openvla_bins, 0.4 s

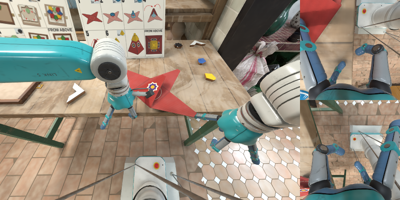R 208 111 309, 0 56 83, -70 59 -40, 36, tips 0 -25 111, 96 0 109, 0 25 111, -95 0 110. L -91 43 385, -3 58 81, 71 58 -39, 36, tips 0 25 111, 101 0 104, 0 -24 111, -95 0 110. Base. Head 0 55. Camera 1160, 0 -57 -82

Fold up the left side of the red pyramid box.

110 91 104 125 130 127 73 128 128 128 128 128 128 128 128 128 128 128 128 128 128 128 128 128 128 74 128 128 128 125 128 129 128 128 128 128 128 128 128 128 128 128 128
